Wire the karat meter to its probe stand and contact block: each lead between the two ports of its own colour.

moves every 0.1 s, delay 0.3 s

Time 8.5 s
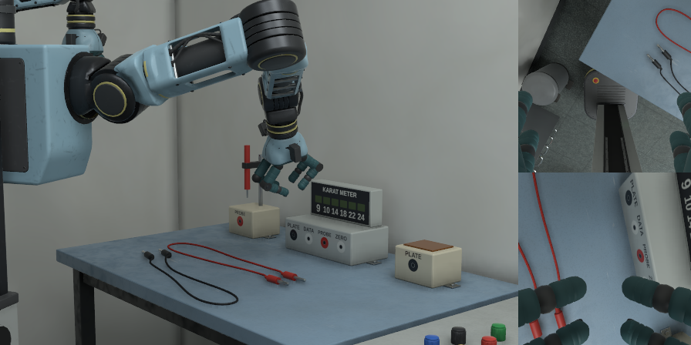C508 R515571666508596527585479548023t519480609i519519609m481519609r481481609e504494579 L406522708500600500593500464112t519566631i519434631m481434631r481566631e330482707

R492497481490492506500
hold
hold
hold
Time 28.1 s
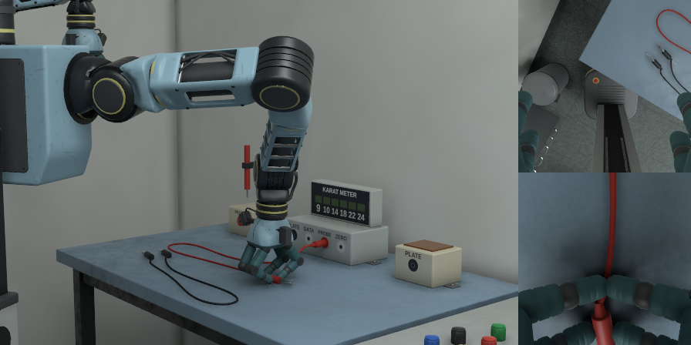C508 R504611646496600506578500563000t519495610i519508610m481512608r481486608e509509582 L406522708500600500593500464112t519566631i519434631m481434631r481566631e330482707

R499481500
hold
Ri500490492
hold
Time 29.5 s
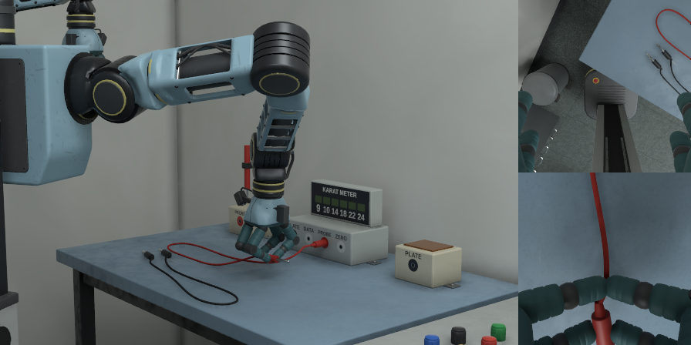C508 R502601650496600507573498568000t519495610i519508610m481511608r481487608e508505582 L406522708500600500593500464112t519566631i519434631m481434631r481566631e330482707

R469497557509470497500
R469498557509470498500
R469498558510470498500
R469498558510470499500
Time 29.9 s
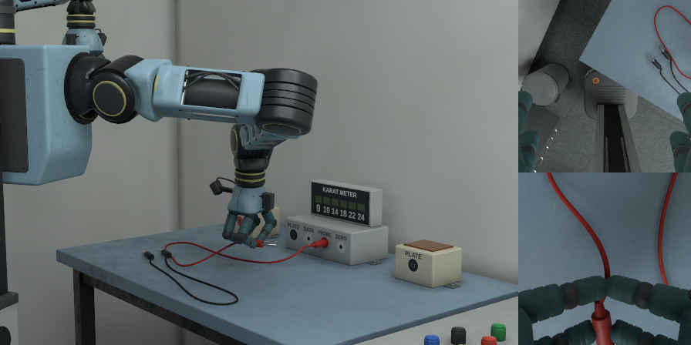C508 R492597669497599515545488588000t519495610i519508610m481511608r481487608e510530590 L406522708500600500593500464112t519566631i519434631m481434631r481566631e330482706

R469499557510470500500
R470499557510470501500
R471499557510470502500
R471498557510470503500
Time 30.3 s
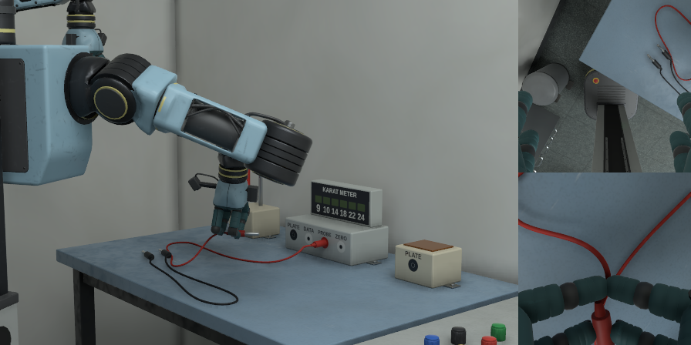C508 R483597687493597522516479596000t519495610i519508610m481511608r481487608e507544601 L406522708500600500593500464112t519566631i519434631m481434631r481566631e330482706

R472499556509471503500
R478499556508473503500
R486501554507476504500
R499502547506482503500
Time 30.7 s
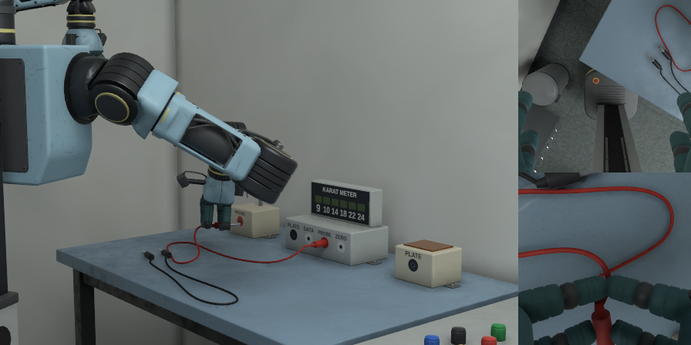C508 R473597707481594527483469594000t519495610i519507610m481511608r481487608e501552617 L406522708500600500593500464112t519566631i519434631m481434631r481566631e330482706

R511504538504489502500
R518504526503495501500
R518504517
R513502508
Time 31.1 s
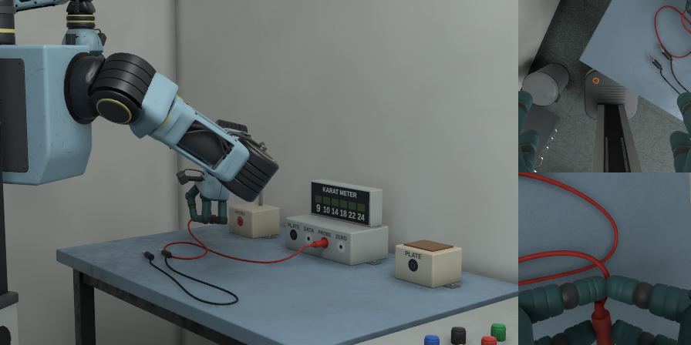C508 R467597727468591527457461581000t519495610i519507610m481511608r481487608e491553637 L405522709500600500593500464112t519566631i519434631m481434631r481566631e330482706

R507501503
hold
hold
R499499499500500499500
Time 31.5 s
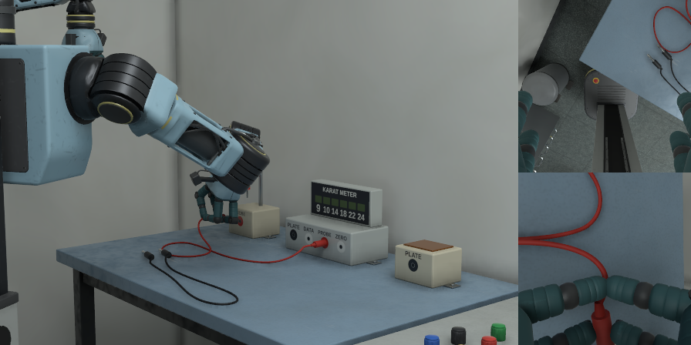C508 R472599733466590527455459579000t519495610i519507610m481511608r481487608e489551642 L406522708500600500593500464112t519566631i519434631m481434631r481566631e330482706

hold
hold
R500504503
R501508507500501500500
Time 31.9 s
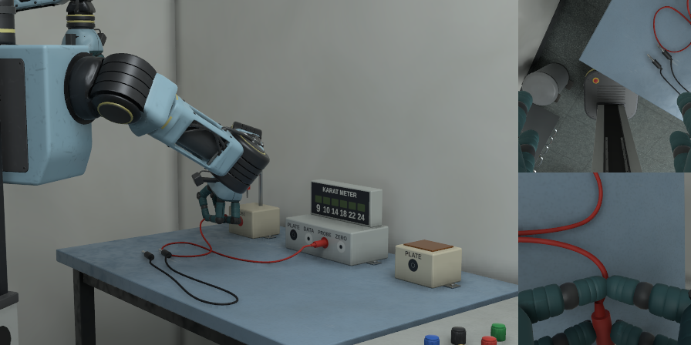C508 R473599733467590527454459579000t519495610i519507610m481511608r481487608e489551642 L405522708500600500593500464112t519566631i519434631m481434631r481566631e330482706

R502511511
R503510511
R504507509
R506503507
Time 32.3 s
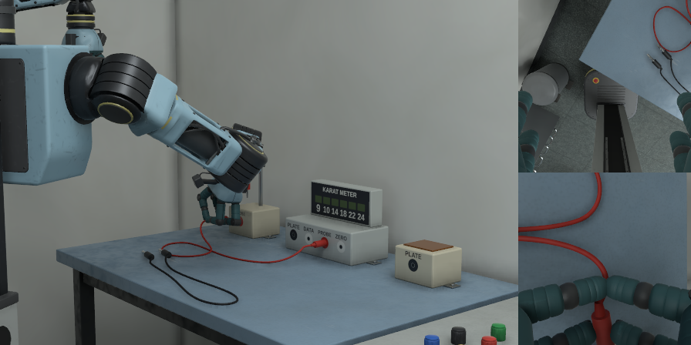C508 R473601735467590527455459579000t519495610i519507610m481511608r481487608e488551644 L405522708500600500593500464112t519566631i519434631m481434631r481566631e330482706

R508500506
R508499506
R506499504
hold
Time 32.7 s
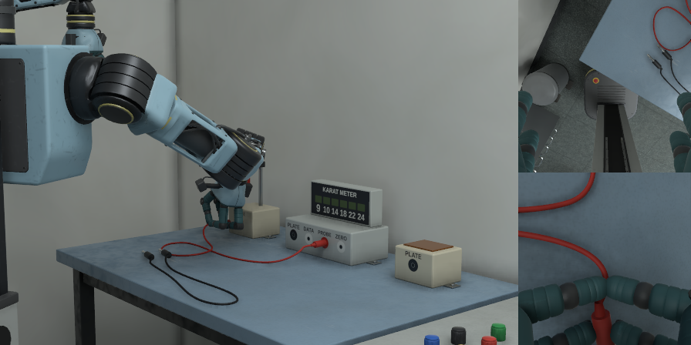C508 R475603738467590527455459580000t519495610i519507610m481511608r481487608e486550647 L405522708500600500593500464112t519566631i519434631m481434631r481566631e330482706

hold
hold
hold
R501500499501499498500t500508494i500487490m500491494r500510494
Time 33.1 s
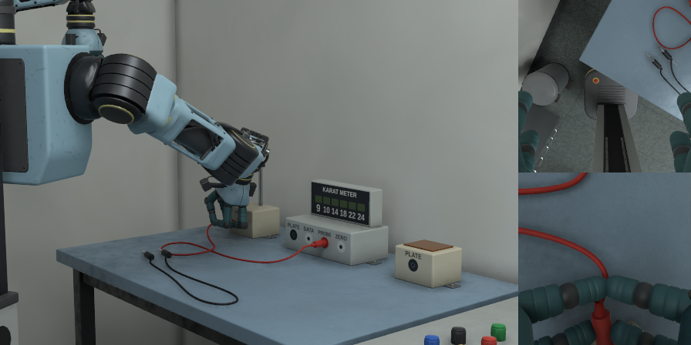C508 R477603740467590527455459580000t519495610i519507610m481511608r481486608e484548649 L405522708500600500593500464112t519566631i519434631m481434631r481566631e330482706

R501500500502497497500t500513488i500480481m500484486r500518486
R502501500504496495500t500518481i500475469m500478475r500524475
R503501501504496494500m500478475
R503501501505495494500r500523475
R504500502505495494500m500479477
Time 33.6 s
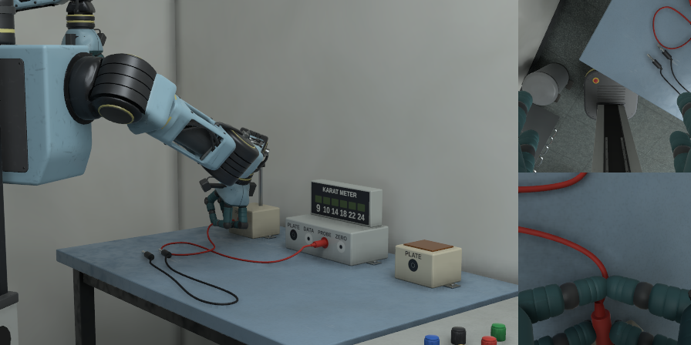C508 R477603740468591528453459578000t519496610i519507610m481510607r481487608e485549648 L405522708500600500593500464112t519566631i519434631m481434631r481566631e330482706

R504500503504496495500
R506499504504497496500i500475468
R507499505
R509499507
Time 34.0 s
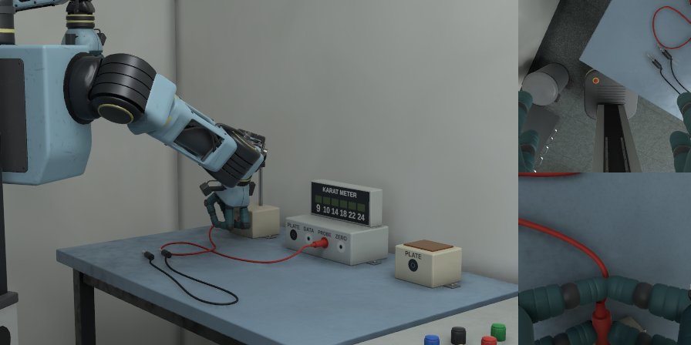C508 R478604740472591531447459574000t519496609i519507610m481509607r481488608e485549647 L405522708500600500593500464112t519566631i519434631m481434631r481566631e330482706

R511499509
R512499510500499500500
R509499507
hold
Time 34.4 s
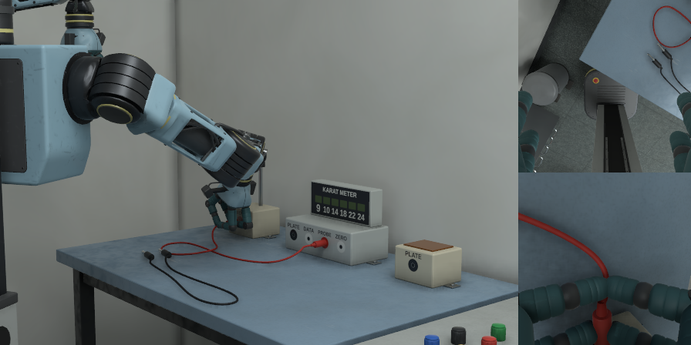C508 R480604741474591533444458571000t519496609i519507610m481509607r481488608e485549647 L405522708500600500593500464112t519566631i519434631m481434631r481566631e330482706

hold
hold
hold
hold
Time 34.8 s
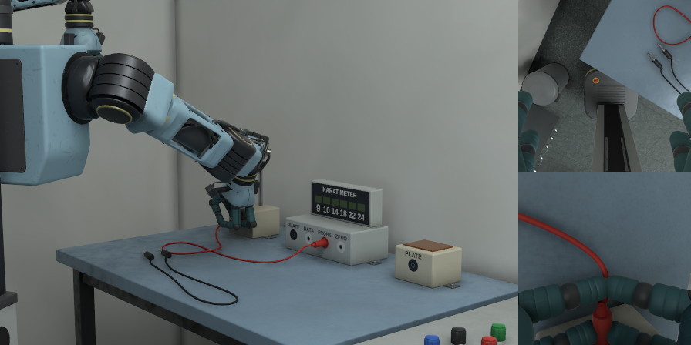C508 R481604743474591533444458571000t519496609i519507610m481509607r481488608e484548650 L405522708500600500593500464112t519566631i519434631m481434631r481566631e330482706

R503499502t500516483i500476473m500481481r500521479
R500499500t500514487i500479478m500484486r500518484
R499499499t500512490i500482483m500488490r500515488
R498499498t500509493i500485488m500491494r500511492
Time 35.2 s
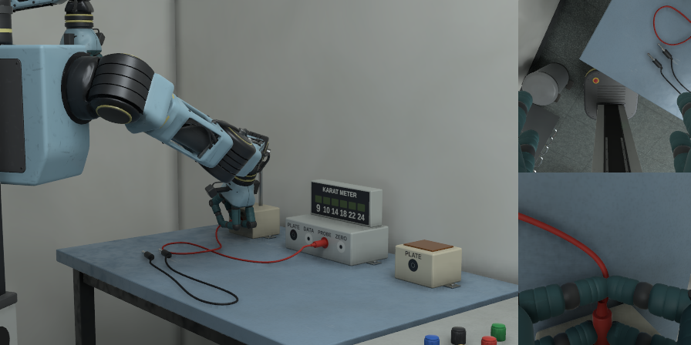C508 R481604743475591533444458571000t519496609i519507610m481509607r481488608e484548650 L405522708500600500593500464112t519566631i519434631m481434631r481566631e331482707

Rt500507494i500488491m500494496r500508495
Rt500506495i500490492m500495497r500507496
Ri500491493m500496497r500506496
Rt500505496i500491494m500497498r500506497
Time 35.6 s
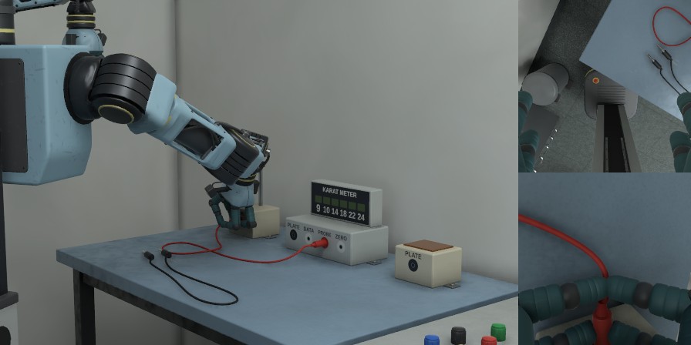C508 R481604743475591534444458571000t519496610i519507610m481510607r481487608e485548649 L406522709500600500593500464112t519566631i519434631m481434631r481566631e331482707

R498500499i500492494r500505497
Rt500505497i500492495
Rt500503497i500494495m500498499r500504498
Rt500496498i500501497m500503500r500500499
R498499499t500488499i500509498m500507501r500496500
Rt500486500i500512499m500508502r500495501
R499499499i500511500m500507501r500495501
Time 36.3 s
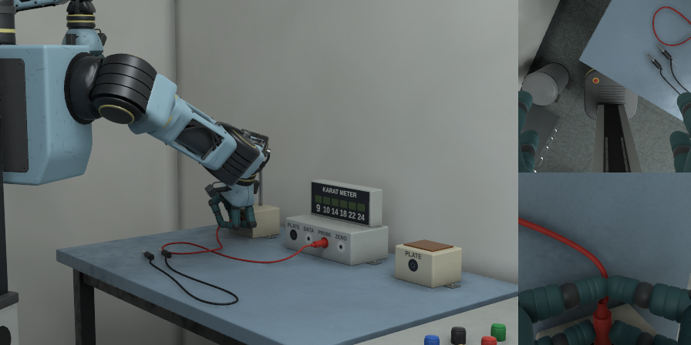C508 R481604743474591533444458571000t519495610i519508611m481511608r481486608e485548648 L406522708500600500593500464112t519566631i519434631m481434631r481566631e330482706

Ri500506500
Rt500498500i500502500m500502500
hold
hold
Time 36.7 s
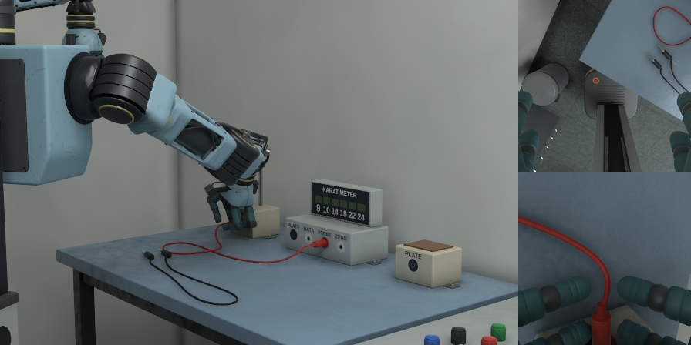C508 R481604743474591533444458571019t519482609i519518609m481518609r481482609e485548649 L405522708500600500593500464112t519566631i519434631m481434631r481566631e330482706

hold
R498495498
R495488496e505495497
R487479490497500498500
R477472481492500496500
R467472469487495493500
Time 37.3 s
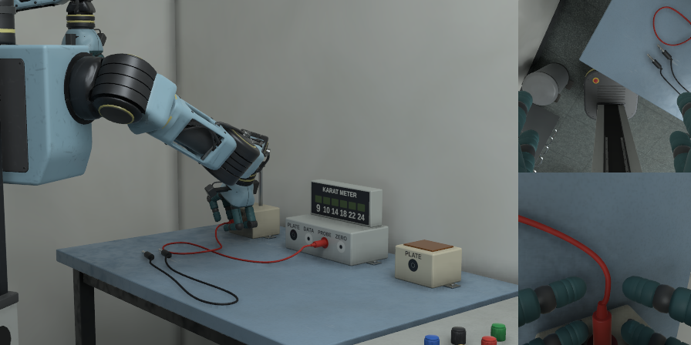C508 R481604743474591533444458571023t519480609i519520609m481520609r481480609e485548648 L405522708500600500593500464112t519566631i519434631m481434631r481566631e330482706

R462477458484486490500
R463485452485475489500
R470493450487465490500
R477499452490458492500
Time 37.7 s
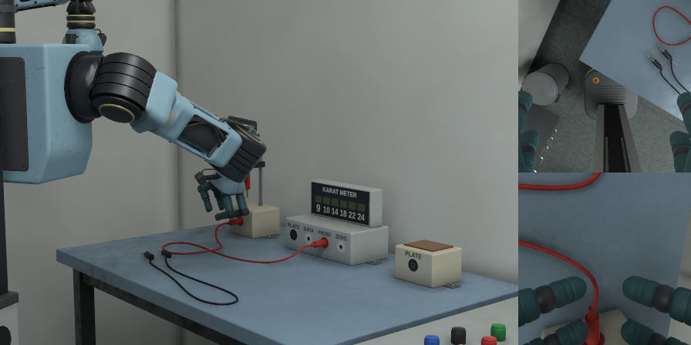C508 R475596737478594526441465573023t519480609i519520609m481520609r481480609e488547646 L406522708500600500593500464112t519566631i519434631m481434631r481566631e330481707

R483502455493455493500
R485504457495454494500
R486504459496454493500
R486505460497454493500
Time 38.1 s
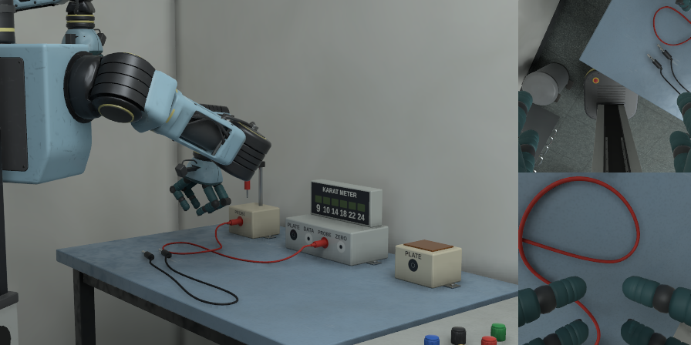C508 R464593719485599504413485546023t519480609i519520609m481520609r481480609e492546643 L405522708500600500593500464112t519566631i519434631m481434631r481566631e330481707

R486505461498455493500
R485509461498458493500
R484514461499464494500
R484518465500474496500
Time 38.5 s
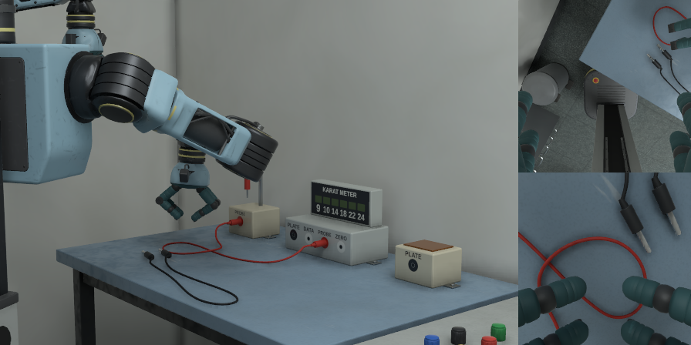C508 R459594705494600495400494495023t519480609i519520609m481520609r481480609e495546638 L405522708500600500593500464112t519566631i519434631m481434631r481566631e330481707

R487518474500485498500
R491514483
hold
hold
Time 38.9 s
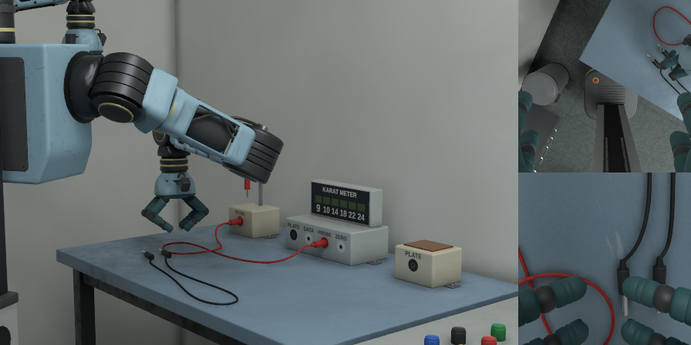C508 R455599693503600494410500457023t519480609i519520609m481520609r481480609e497547633 L405522708500600500593500464112t519566631i519434631m481434631r481566631e330481707

R499500499
hold
hold
R500506501
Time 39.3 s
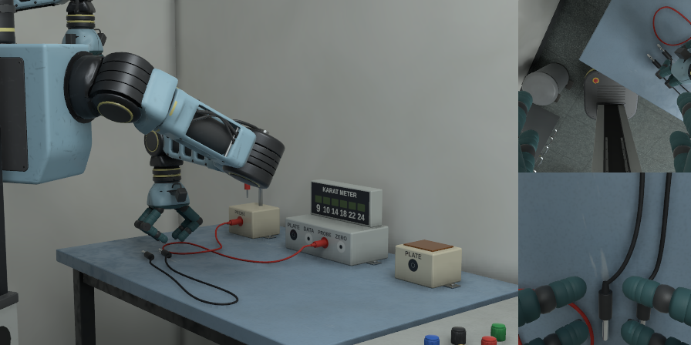C508 R453602690504600494411500454023t519480609i519520609m481520609r481480609e497548633 L405522708500600500593500464112t519566631i519434631m481434631r481566631e330481707

R500513502
R500519503
R500521503500501501500
R501519502
R501516501
